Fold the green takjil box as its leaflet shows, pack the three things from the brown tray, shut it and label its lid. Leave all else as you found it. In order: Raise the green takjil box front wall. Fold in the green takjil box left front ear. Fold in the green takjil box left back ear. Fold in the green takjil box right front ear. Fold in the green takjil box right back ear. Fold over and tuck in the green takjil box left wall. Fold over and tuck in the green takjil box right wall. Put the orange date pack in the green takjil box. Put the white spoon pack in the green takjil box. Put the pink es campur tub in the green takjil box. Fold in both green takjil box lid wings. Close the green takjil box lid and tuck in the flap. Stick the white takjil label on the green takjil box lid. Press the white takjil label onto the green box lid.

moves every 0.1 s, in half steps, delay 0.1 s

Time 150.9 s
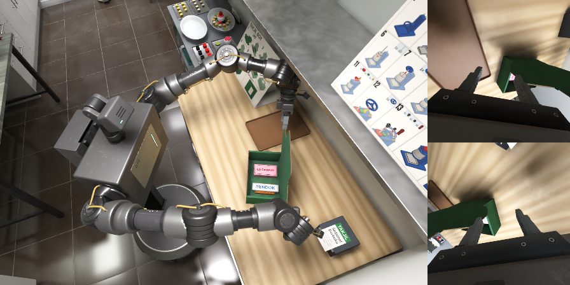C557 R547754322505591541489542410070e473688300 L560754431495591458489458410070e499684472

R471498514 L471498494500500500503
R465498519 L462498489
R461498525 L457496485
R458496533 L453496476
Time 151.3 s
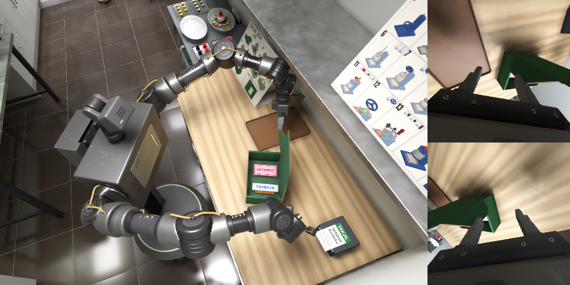C557 R540754325505591541489542410071e470684291 L553754430495591459489459410072e496684480

R461496540 L453496471
R468498544 L457496465
R475498545504496498500 L464498462497504499500
R491502546510480489500 L481502456487522491500
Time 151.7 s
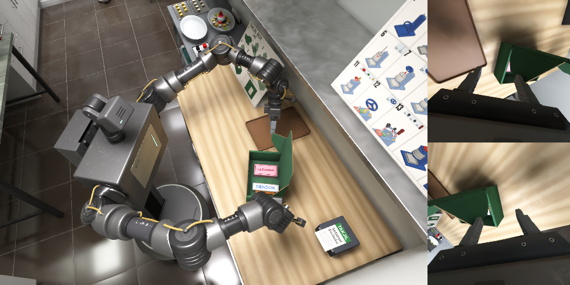C557 R534753333505591542490542410071e468683286 L545754424495591458488458410072e494684485

R510506544518460476500 L498504454476542482500
R525506539525440464500 L515506456467560471500
R535506532531428452500 L525506459459572460500
R538502529534424440500 L531504461452576450500
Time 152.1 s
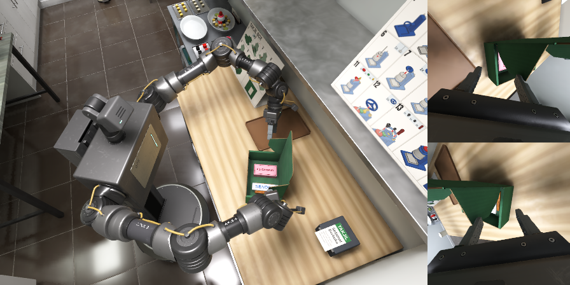C557 R538755341506581558534553422071e469688284 L547755415492582443448448432073e495689486

R540496528536424430500 L531496461449576442500
R536490530533430425500 L527488463450570435500
R530484530532438423500 L522484463451562433500
R523480529530450428500 L516482468455550437500
